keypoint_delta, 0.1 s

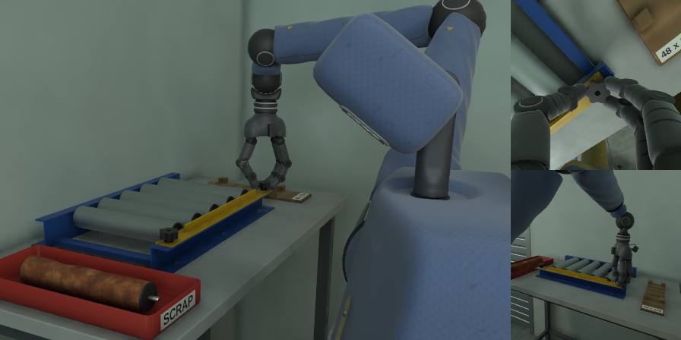R 31 335 1419, 0 100 0, 93 0 36, 23, tips 0 -25 176, 15 21 177, -15 21 177. Base. Camera 416, 1 21 98, 100 -3 0

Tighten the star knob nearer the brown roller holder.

R501500500513500519489500485t500525490i500485495m500484495 B500500500
